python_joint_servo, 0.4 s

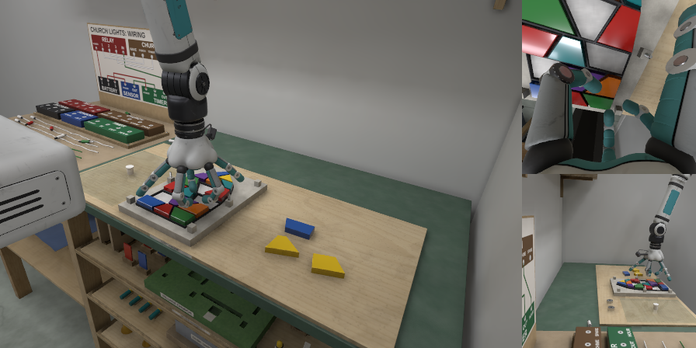R joints -5 33 129 -5 17 136, 454 29 70, 2 -2 -100, -59 -81 1, 44, tips 0 -30 132, 113 -36 129, 18 24 132, -17 24 133, -113 -36 129. Torso joints 812. Base. Camera 20 -423 438, 75 49 -44, 57 -82 5
arm.servo_j([-0.087, 0.574, 2.250, -0.088, 0.294, 2.368])
arm.gripper.move(0.044)
arm.move_thumb(0.000, -0.030, 0.132)
arm.move_index(0.113, -0.036, 0.129)
arm.move_middle(0.018, 0.024, 0.132)
arm.move_ring(-0.017, 0.024, 0.133)
arm.move_little(-0.113, -0.036, 0.129)
torso.move(0.812)
base.move(0.000, 0.000, 0.000)

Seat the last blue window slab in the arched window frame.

arm.servo_j([0.072, 0.588, 2.147, -0.039, 0.392, 2.407])
arm.gripper.move(0.045)
arm.move_thumb(0.000, -0.031, 0.132)
arm.move_ring(-0.018, 0.024, 0.133)
arm.move_little(-0.113, -0.037, 0.130)
